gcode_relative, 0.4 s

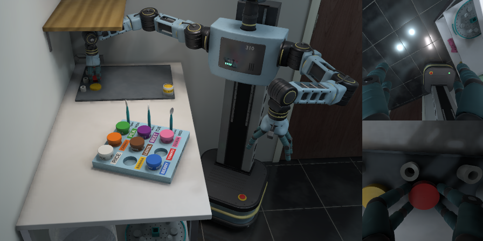R 231 -712 842, 0 0 -100, -84 -55 0, 41, tips 19 -26 130, 19 31 131, -19 29 131, -19 -24 131. L 531 237 949, 0 0 -100, 0 -100 0, 112, tips 19 66 131, 19 -66 131, -19 -66 131, -19 66 131. Base. Camera 1452 313 1676, -75 -33 -58, -42 91 2

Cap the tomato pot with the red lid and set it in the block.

T1 G91 G1 X-9.8 Y-8.4 Z29.6 A0.0 B0.0 C0.0 S25.5
T2 G91 G1 X0.3 Y-0.6 Z-0.1
